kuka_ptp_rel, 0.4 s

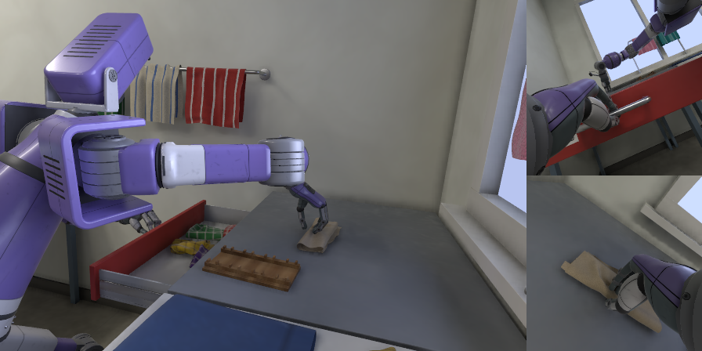R joints 131 41 -102 85 59 -91 112, 644 -283 807, 5 4 -100, 42 -91 -2, 18, tips 15 31 124, 21 63 126, 4 63 125, -12 64 122. L joints 31 50 -14 93 141 -67 -94, 403 178 697, 5 -79 -62, -26 58 -77, 0, tips 14 -46 123, 21 -55 125, 4 -51 123, -12 -48 120. Torso joints 261. Base. Camera -189 -773 1157, 76 62 -21, 64 -76 6

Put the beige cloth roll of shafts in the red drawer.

R: PTP_REL {A1 -0.15, A2 0.32, A3 0.10, A4 -0.87, A5 -0.18, A6 0.61, A7 -0.99}
R: GRIP(18.4)
